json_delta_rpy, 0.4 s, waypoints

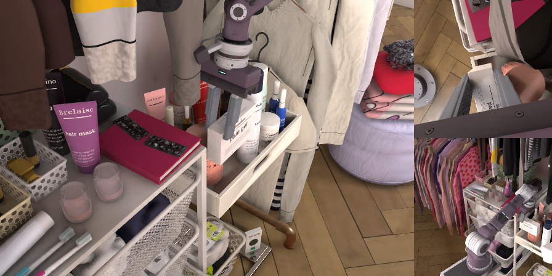R 601 201 211, -4 21 -98, 98 19 0, 34. Camera 82 695 798, 57 -50 -65, -66 -75 0

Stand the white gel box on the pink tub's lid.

{"arm": {"position": {"x": -0.1, "y": 0.2, "z": 8.0}, "rotation": {"roll": 0.0, "pitch": 0.4, "yaw": -0.4}, "grip": 0.27}}
